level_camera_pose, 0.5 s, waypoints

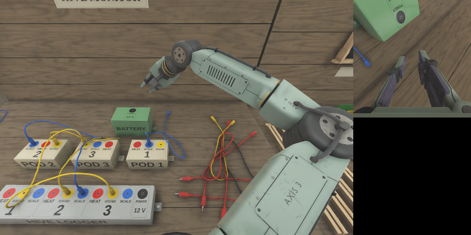R -111 310 569, -58 68 45, -64 -72 26, 26. Base. Head 0 40. Camera 501, 0 64 77, 100 0 0
R472577392442568545436428526026 B500500500 E500500

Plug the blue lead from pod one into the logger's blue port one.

R483587400476592531405471514026
